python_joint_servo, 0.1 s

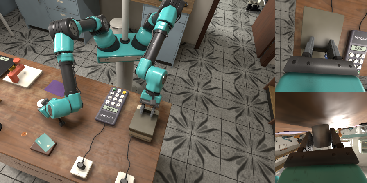R joints 9 52 76 -56 93 -32, 653 -506 33, -51 -57 -64, 75 -66 -1, 51. L joints -21 47 85 -34 23 17, 793 13 112, 51 -26 -82, -45 -89 0, 40. Camera 1217 -156 867, -59 15 -80, 16 99 7
right.servo_j([0.166, 0.905, 1.332, -0.985, 1.622, -0.554])
right.gripper.move(0.051)
left.servo_j([-0.360, 0.828, 1.481, -0.591, 0.393, 0.291])
left.gripper.move(0.040)

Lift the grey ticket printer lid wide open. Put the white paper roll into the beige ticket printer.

right.servo_j([0.165, 0.903, 1.332, -0.984, 1.624, -0.556])
right.gripper.move(0.043)
left.servo_j([-0.361, 0.829, 1.474, -0.585, 0.397, 0.285])
left.gripper.move(0.036)
